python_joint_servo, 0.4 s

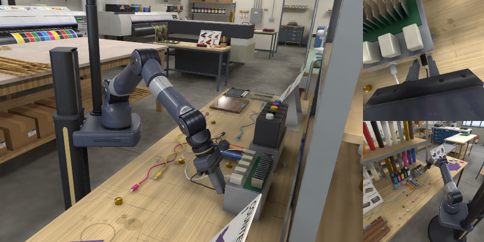R joints 61 64 44 20 48 -42, 456 -602 61, 43 -24 -87, -50 -87 0, 24. Torso joints 523. Base. Camera 249 -1365 585, 9 93 -37, 100 -8 4
arm.servo_j([1.069, 1.109, 0.772, 0.352, 0.842, -0.728])
arm.gripper.move(0.024)
torso.move(0.523)
base.move(0.000, 0.000, 0.000)

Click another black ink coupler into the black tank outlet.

arm.servo_j([1.082, 1.070, 0.817, 0.369, 0.848, -0.767])
